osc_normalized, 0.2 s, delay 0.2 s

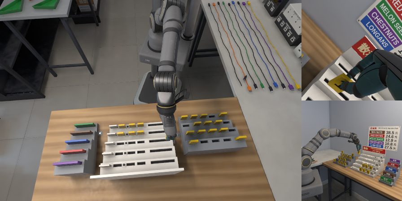R 651 200 1024, 10 4 -99, 93 36 11, 0, tips 13 30 104, 14 46 105, 6 37 53. Base. Camera 822 185 1625, -43 -14 -89, -29 96 -1

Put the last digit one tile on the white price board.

[0.052, -0.198, -0.109, 0.000, 0.000, 0.000, 1.00, 0.000, 0.000, 0.000, 0.000, 0.000, 0.000, 0.000, 0.000, 0.000, 0.000, 0.000, 0.000]
